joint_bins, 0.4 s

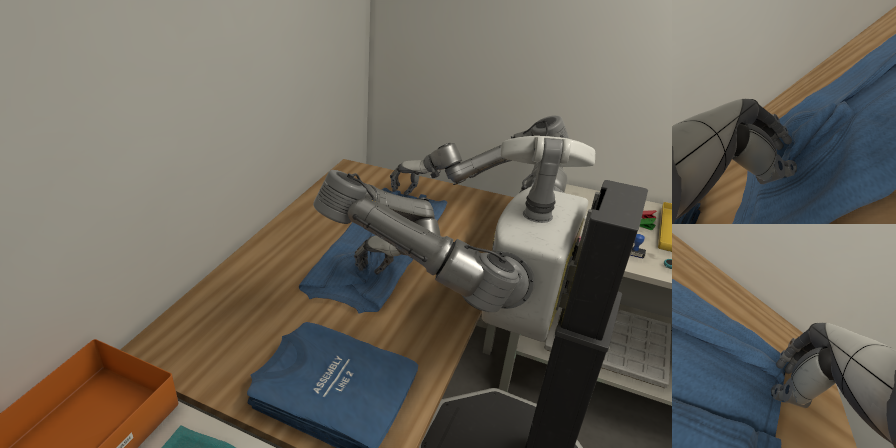R joints 33 97 -58 114 27 -23 73, 618 -491 36, 27 3 -96, 96 7 27, 27, tips 15 29 135, 25 72 136, 6 73 135, -12 73 131. L joints 108 30 -98 129 -131 94 -49, 486 10 51, 28 2 -96, -96 -6 -29, 27, tips 15 -29 135, 25 -72 136, 6 -73 135, -11 -73 131. Torso joints 558. Base. Camera -118 1248 1073, 43 -73 -54, -86 -50 -1

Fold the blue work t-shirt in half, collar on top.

145 134 114 136 163 119 102 76 128 128 128 128 128 128 128 128 128 128 128 128 128 131 135 130 142 123 126 76 128 128 128 128 128 128 128 128 128 128 128 128 128 128 128 128
